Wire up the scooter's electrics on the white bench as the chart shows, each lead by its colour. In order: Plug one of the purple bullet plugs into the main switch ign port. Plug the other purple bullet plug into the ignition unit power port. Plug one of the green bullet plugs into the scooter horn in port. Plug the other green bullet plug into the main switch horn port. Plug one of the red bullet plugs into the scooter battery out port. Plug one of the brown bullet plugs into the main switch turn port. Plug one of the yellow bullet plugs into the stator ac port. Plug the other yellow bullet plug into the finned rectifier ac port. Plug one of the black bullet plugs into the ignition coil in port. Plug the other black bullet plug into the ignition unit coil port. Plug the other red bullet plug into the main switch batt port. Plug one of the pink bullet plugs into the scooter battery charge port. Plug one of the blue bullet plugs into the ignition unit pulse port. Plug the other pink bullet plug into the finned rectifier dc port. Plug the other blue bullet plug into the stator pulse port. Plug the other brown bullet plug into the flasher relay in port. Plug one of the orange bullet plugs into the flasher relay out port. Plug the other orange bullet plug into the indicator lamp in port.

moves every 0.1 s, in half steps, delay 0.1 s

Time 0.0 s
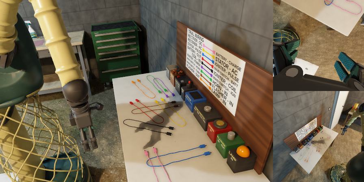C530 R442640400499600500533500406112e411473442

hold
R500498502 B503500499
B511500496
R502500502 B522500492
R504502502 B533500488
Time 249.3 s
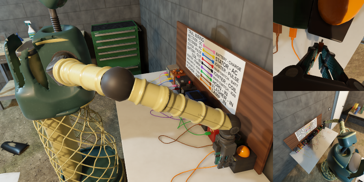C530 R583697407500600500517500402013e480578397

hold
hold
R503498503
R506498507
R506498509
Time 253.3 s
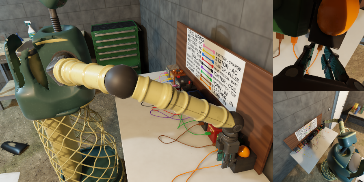C530 R586693408500600500517500401032e482576399

R433442519500500500531
R411446525e423466447
R400450529500500502530e411476442
R398454530e412484446
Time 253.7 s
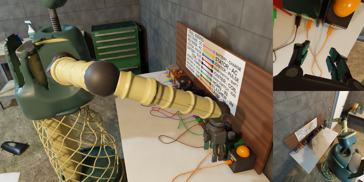C530 R568682413501600500517500401074e465568388

R403458531500500502525e415492451
R408462529e418502455
R414464528e426512459
R420466525e429518462
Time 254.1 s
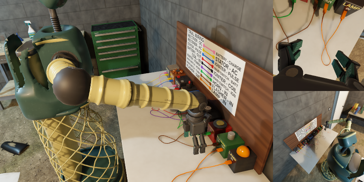C530 R549673420502600500517499401099e446568377

R429472522e438526468
R439474520e445542469
R441476519e441574463
R444478516e446612464
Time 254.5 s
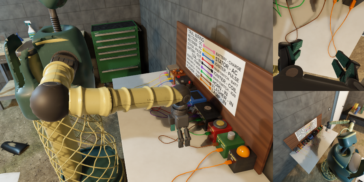C530 R535667424501600500517500401099e431579369

R448480515e449636470
R452482514e463638483
R453482516e469614493
R452480514e473576499
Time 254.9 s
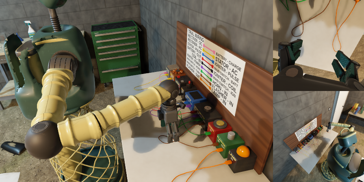C530 R524663428502600501517500401099e421610365

R455484511e477546500
R474488511499500502500e489512499
R489496507e498492499
R497498503e500490500
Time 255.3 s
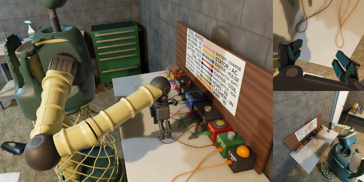C530 R518660429501600500517500401099e418616364

R497498503
hold
hold
R501500498
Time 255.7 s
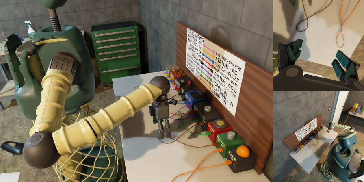C530 R518660429500600500517500401099e417615364

hold
hold
hold
R497498505
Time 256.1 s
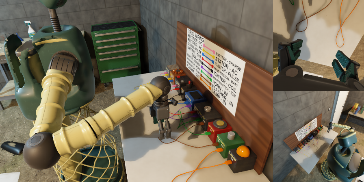C530 R518660429500600500517500401099e418615364

R499498504
hold
hold
hold
